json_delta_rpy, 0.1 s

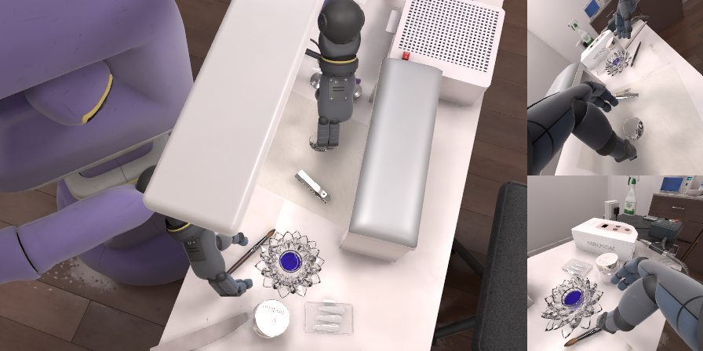R 482 148 79, 15 55 -82, 89 -43 -12, 54, tips 17 5 106, 26 75 107, 7 75 107. L 314 399 77, 0 1 -100, -91 41 0, 69, tips 17 2 106, 26 -82 107, 7 -82 107. Camera 648 107 916, -32 16 -93, 44 90 0

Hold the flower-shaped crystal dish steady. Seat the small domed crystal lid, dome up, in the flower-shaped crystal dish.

{}
